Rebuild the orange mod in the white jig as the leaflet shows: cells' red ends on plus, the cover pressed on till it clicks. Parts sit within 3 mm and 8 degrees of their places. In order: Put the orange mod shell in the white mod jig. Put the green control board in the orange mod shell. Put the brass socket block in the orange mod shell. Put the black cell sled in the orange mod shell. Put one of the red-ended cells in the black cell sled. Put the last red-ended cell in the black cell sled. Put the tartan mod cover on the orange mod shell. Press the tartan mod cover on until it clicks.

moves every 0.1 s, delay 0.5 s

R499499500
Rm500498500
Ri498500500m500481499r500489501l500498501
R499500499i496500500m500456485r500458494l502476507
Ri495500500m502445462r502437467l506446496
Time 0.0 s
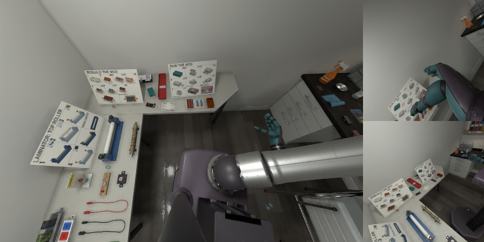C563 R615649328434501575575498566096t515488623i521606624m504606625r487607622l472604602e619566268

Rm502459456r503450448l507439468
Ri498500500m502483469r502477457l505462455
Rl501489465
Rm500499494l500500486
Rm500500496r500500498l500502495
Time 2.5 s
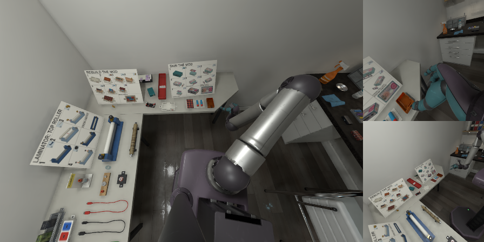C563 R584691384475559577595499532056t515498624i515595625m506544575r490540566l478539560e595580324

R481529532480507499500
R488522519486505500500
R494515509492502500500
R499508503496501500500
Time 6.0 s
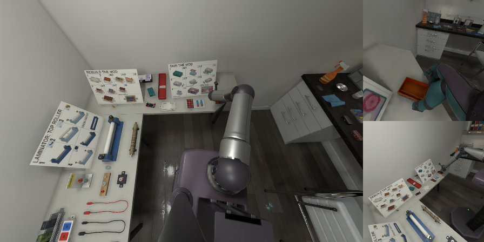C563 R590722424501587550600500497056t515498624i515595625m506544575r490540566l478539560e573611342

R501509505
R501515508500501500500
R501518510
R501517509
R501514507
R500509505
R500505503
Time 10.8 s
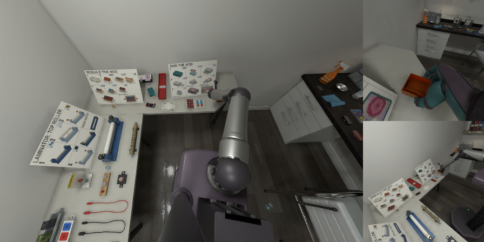C563 R590723429502587550600500497037t515510624i515580626m506545563r490542556l478542551e571616342

R429496490500471499500
R427496488500468499500
R427497487500466500500e489486501
R427498485499465500500e491490501
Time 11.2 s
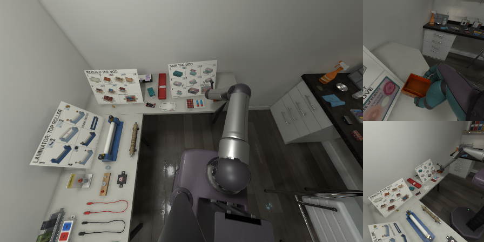C563 R576720429494587550599500513037t515510624i515580626m506545563r490542556l478542551e568609343

R428498484500464499500e495493500
R428498484500463499500
R428499483500463499500
R429499483500463499500
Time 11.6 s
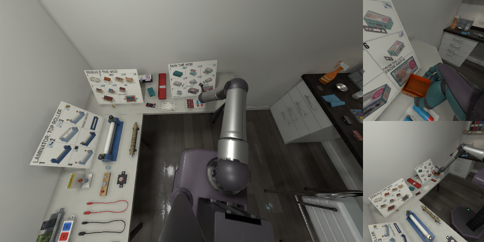C563 R549719425477587544587498549037t515510624i515580626m506545563r490542556l478542551e562603344

R428500483500464500500
R428501483500465500500
R427501484501467500500
R427501486501470499500
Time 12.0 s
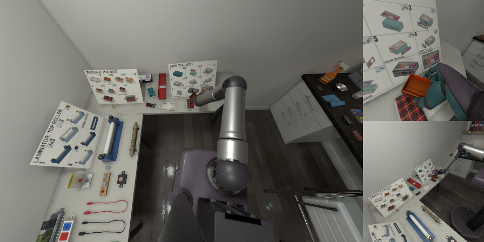C563 R528719420464588533564497577037t515510624i515580626m506545563r490542556l478542551e560601345

R429502489501474500500
R432503490501478500500
R441506492501483500500
R452507494501487500500
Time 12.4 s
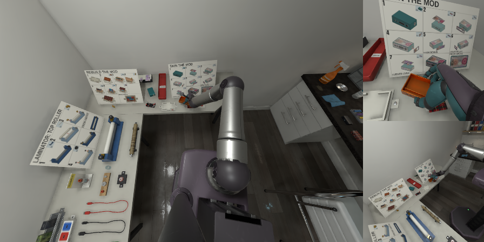C563 R504719414455588516529497596037t515510624i515580626m506545563r490542556l478542551e557603345

R467509495500492500500
R480508497
R491506498500498500500
R496504499
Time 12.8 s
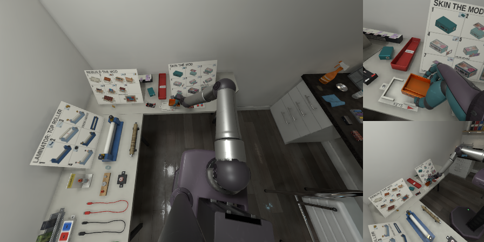C563 R481721411453588505503496600037t515510624i515580626m506545563r490542556l478542551e549608346

hold
hold
hold
hold
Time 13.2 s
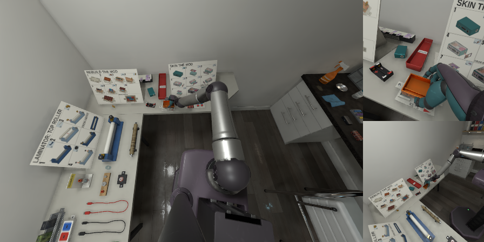C563 R472724410453588501496496600037t515510624i515580626m506545563r490542556l478542551e543612346

hold
hold
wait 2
R501499498501501500500
R501501498
